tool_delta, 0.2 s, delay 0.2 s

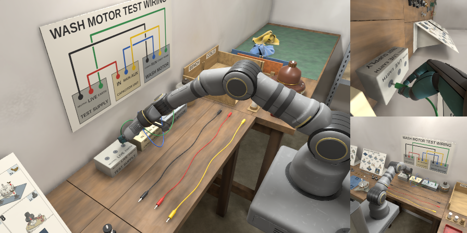R -200 649 733, -57 71 41, -57 2 -82, 1, tips 15 30 105, 13 49 106, 6 37 56. Base. Camera 742, 0 60 80, 100 0 0

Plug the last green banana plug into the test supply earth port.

R501500501500500500499t500503500i500498500m500500500 B500500500
